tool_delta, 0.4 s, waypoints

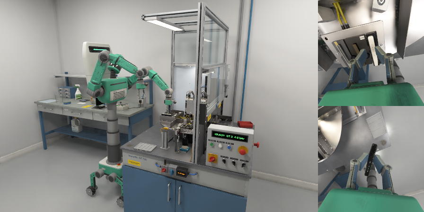R -157 351 1824, 8 98 -15, -87 0 -50, 14. L 102 559 2108, 0 100 0, -43 0 -90, 23. Base. Camera 781, 0 23 97, 100 0 0

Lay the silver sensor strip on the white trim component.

R500500500500500500494 L527441488500500500500 B500500500
